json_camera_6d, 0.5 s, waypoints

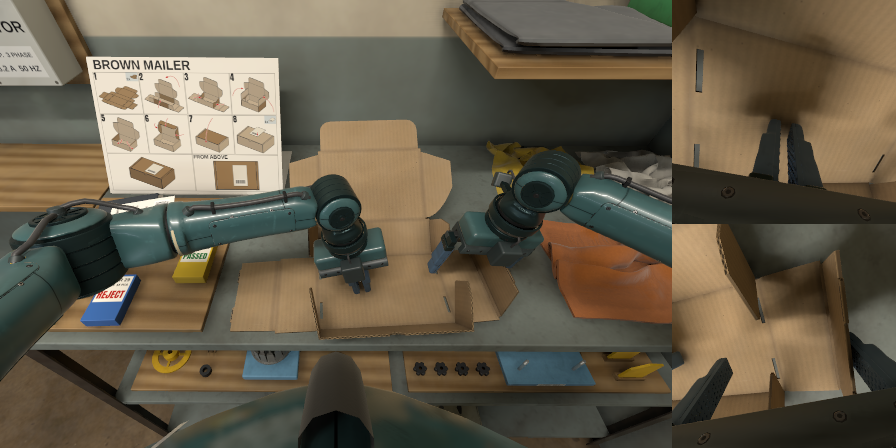R 226 74 560, -15 60 78, 99 6 14, 110. L 46 111 587, 23 67 70, 97 -21 -12, 9. Base. Head 0 46. Camera 514, 0 -70 -72
{"right": {"position": [0.226, 0.074, 0.560], "rotation": [-0.040, -0.794, 0.606, 0.988, 0.060, 0.145], "gripper": 0.110}, "left": {"position": [0.046, 0.111, 0.587], "rotation": [-0.064, -0.711, 0.700, 0.971, -0.207, -0.121], "gripper": 0.009}, "base": [0.000, 0.000, 0.000], "head": [0.000, 0.799]}

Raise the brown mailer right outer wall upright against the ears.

{"right": {"position": [0.236, 0.080, 0.571], "rotation": [-0.039, -0.792, 0.609, 0.987, 0.065, 0.148], "gripper": 0.110}, "left": {"position": [0.047, 0.118, 0.593], "rotation": [-0.063, -0.707, 0.704, 0.969, -0.213, -0.128], "gripper": 0.009}, "base": [0.000, 0.000, 0.000], "head": [0.002, 0.798]}
